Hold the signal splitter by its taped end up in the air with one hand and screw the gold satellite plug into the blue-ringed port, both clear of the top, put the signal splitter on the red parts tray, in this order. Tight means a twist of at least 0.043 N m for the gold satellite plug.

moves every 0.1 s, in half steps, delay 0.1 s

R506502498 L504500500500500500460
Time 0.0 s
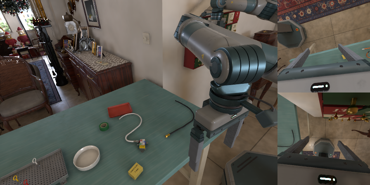C530 R616572501500600500589500546128e702522509 L543594318500600500411500454128e551521400

L502502506500506500460
R504500498 L499508520500514500460
L494518546500530500468
L487528575500548500500
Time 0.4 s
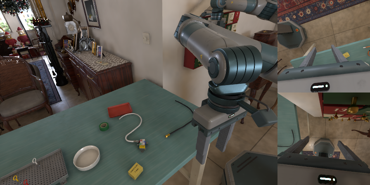C530 R616572501500600500589500546128e702522509 L542595321500600500408500460056e553521404

R504502500 L482538601500564500500
L479544619500576502500
L477548627500582502500
L477548627500584502500
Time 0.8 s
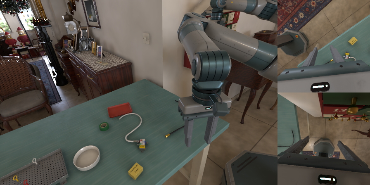C530 R616572501500600500589500546128e702522509 L539602340500600500400500502056e561521420

L477548625500582500500
L477546621502578500500
L477546619502576500500
L477546623502578500500
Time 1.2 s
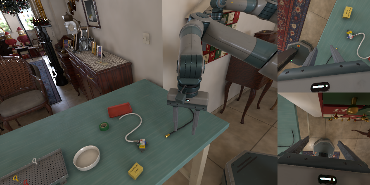C530 R615572501500600500589500546128e702522509 L534611362500600500412500548056e572524436

L477548621500578502500e551534566
L478552615500574502500e544538558
L484558593502560502500e528540543
L489562564502542500500
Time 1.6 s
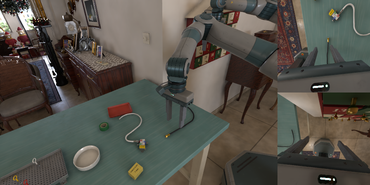C530 R616572501500600500589500546128e702522509 L530620382500600499442500581056e581527447

L495556534502524500500
L499544514
L502526502
L504514498
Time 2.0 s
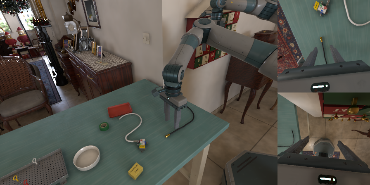C530 R615572501500600500589500546128e702522509 L529628387501600500451500587056e582532449

hold
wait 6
L504498498
L506498498
hold
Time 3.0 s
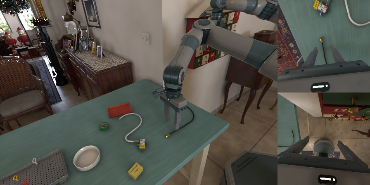C530 R616572501500600500589500546128e702522509 L529629387500600500451500587056e581532449

hold
hold
L504510496500500500468
L506520496500498502500
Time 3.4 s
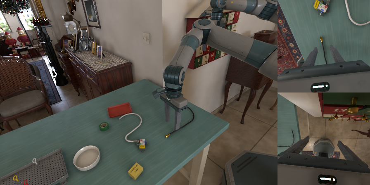C530 R616572501500600500589500546128e702522509 L530629387500600500451500587051e581532449

L508538494
L510550494500496500500
L510552494
L508544496
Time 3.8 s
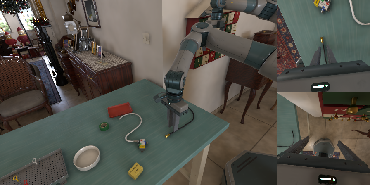C530 R616572501500600500589500546128e702522509 L531636386500600500449500586024e579538449

L504536498
L504530498
L502524498500500502500
L502518498
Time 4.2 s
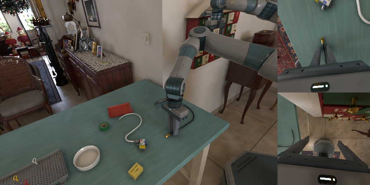C530 R616572501500600500589500546128e702522509 L531642386500600500449500586024e578541449

hold
hold
hold
L502504498
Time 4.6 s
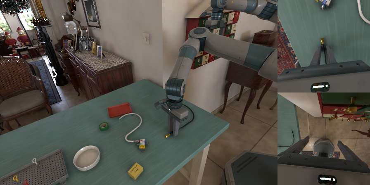C530 R616572501500600500589500546128e702522509 L531642386500600500449500586024e578542449

L502500498500500500476
hold
hold
hold
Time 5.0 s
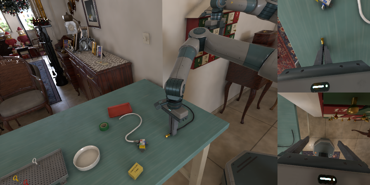C530 R615572501500600500589500546128e701522509 L531642385500600500449500586006e578542449

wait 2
L504488500
L504472500
L504444500
L504422498e510462496
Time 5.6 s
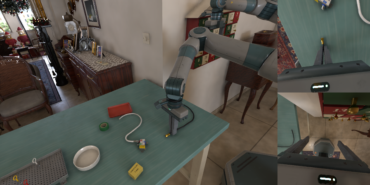C530 R615572501500600500589500546128e702522509 L531640386500600500449500586006e579539449

L504406498e514452495
L504400498e516450493
L504394498
L504390498
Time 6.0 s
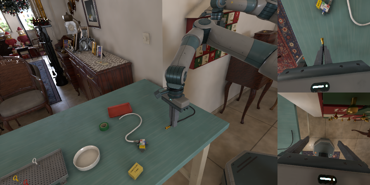C530 R616572501500600500589500546128e702522509 L531624386500600500449500586006e584528449

L508390504502502498500
L517396513504508498500
L537412533510518496500
L560428554518528491500
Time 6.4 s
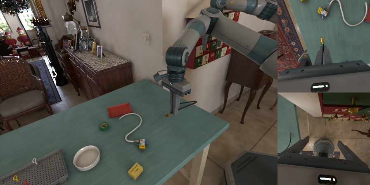C530 R615572501500600500589500546128e702522509 L532605387500600501451499587006e591516448

L581448575526538489500
L593460586532544489500e550444494
L602466596536550489500e554444492
L600468594536548491500e552446488
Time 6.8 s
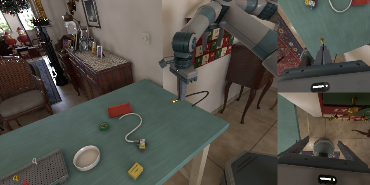C530 R616572501501600500589500546128e702522509 L546596400507599515471488595006e603504447

L573476567526534493500e531456481
R504500498 L539488532e509462474
Le489468466
R500500492500498502460 L514496509506506500500e493468468
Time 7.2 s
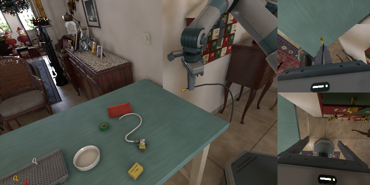C530 R616572501500600500589500546128e701522509 L557592411515595526489475596006e610494442

R493498480496494504460 L546486540518520499500e513466473
R487494462490486508460 L581472575530536501500e535462479
R474490437482478513460 L604464596540546500500e547462480
R459484412475468519460 L608460602544548502500e547466480
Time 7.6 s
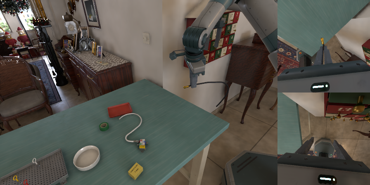C530 R613571497498600497586504551064e701523509 L565590418519592535501464593006e619485437

R442482386469460525485 L606462598544546502500e539472478
R433478373467454529500 L600464594544542504500e533476481
R433476369467454533500 L596466590544540506500e527480485
R437480374469458533500 L589468583542534506500e520486489
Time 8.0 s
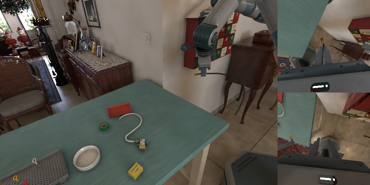C530 R603568478487597478570525567034e694528507 L583584435529581550526443578006e630479432

R443488384473464533500 L571474565532526507500e508494494
R450502398479470529500 L550480544522518505500
R463518421487480521500 L527490523512510502500
R474530445492488512500
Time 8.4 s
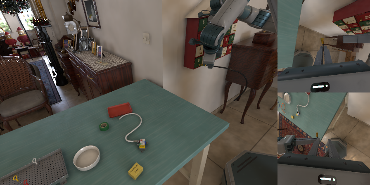C530 R592566459476589460548546575034e688536506 L594579446534573560539431561006e636477430

R487532468
R493526482
R500514492
R504506496
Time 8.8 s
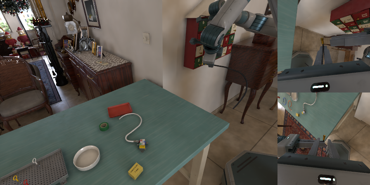C530 R589571454475587457544550575034e686540506 L594579447535572560539430560006e636477430

hold
hold
hold
hold
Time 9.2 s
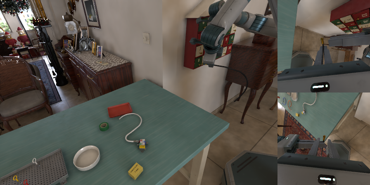C530 R589571453475587457544550575034e686540506 L594579447535572560539430560006e636477430

hold
hold
hold
R506500498
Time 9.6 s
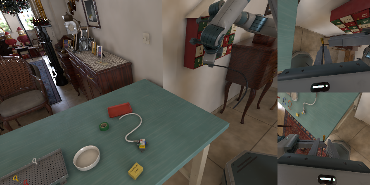C530 R589571453475587457544550575034e686540506 L594579447535572560539430560006e636477430

R508500498
hold
hold
hold
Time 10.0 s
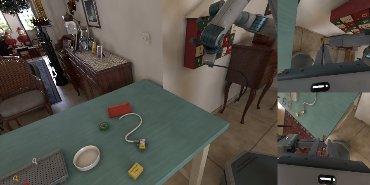C530 R590571453475587457544550575034e686540506 L594579447535572560539430560006e636477430

hold
hold
hold
hold
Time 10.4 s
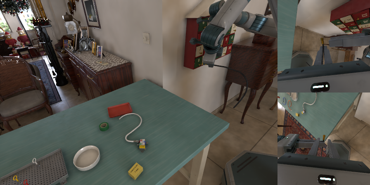C530 R590571453475587457544550575034e686540506 L594579447535572560539430560006e636477430

hold
hold
hold
hold
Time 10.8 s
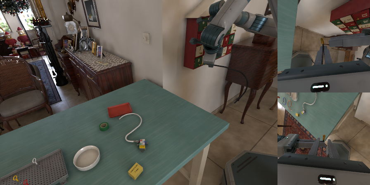C530 R590571453475587457544550575034e686540506 L594579447535572560539430560006e636477430

hold
hold
hold
R500506496498500500490
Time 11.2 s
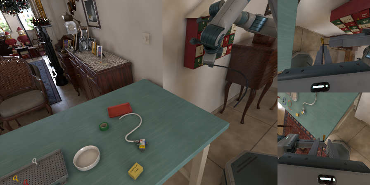C530 R590571453475587457544550575034e686540506 L594579447535572560539430560006e636477430

R498514492
R492524488
R489530486
R489532486
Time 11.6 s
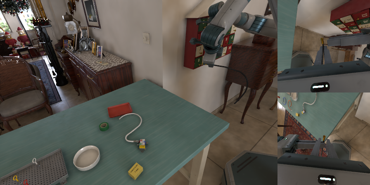C530 R588574452475586456544550575024e685542505 L594579447535572560539430560006e636477430

R493530486
R498524488
R500518490
hold
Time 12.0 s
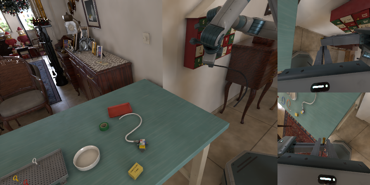C530 R587579450475586457544550575024e684545505 L594579447535572560539430560006e636477430

hold
hold
R504500498500500500476
hold
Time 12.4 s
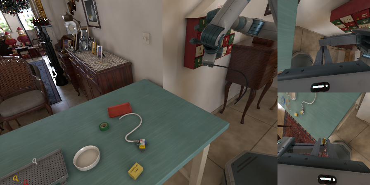C530 R586580450475586457544550575024e683545505 L594579447535572560539430560006e636477430

hold
hold
hold
hold
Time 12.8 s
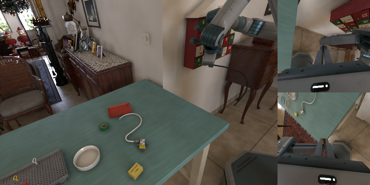C530 R586580450475586456544550575011e683545505 L594579447535572560539430560006e636477430

hold
hold
hold
hold
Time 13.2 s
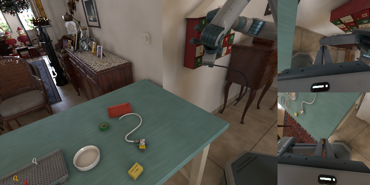C530 R586580450475586456544550575011e683545505 L594579447535572560539430560006e636477430

hold
L504500498500500500520
hold
hold
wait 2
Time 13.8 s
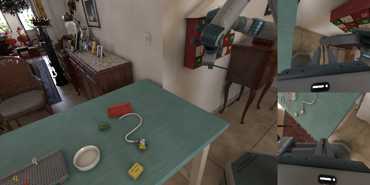C530 R586580450475586457544550575011e683545505 L594579447535572560539430560026e636477430

hold
hold
hold
hold
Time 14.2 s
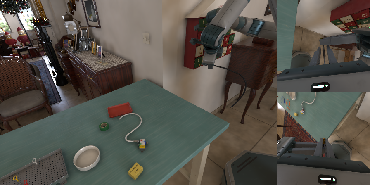C530 R586580450475586457544550575011e683545505 L594579447535572560539430560026e636477430

hold
hold
L500492494
L495484486
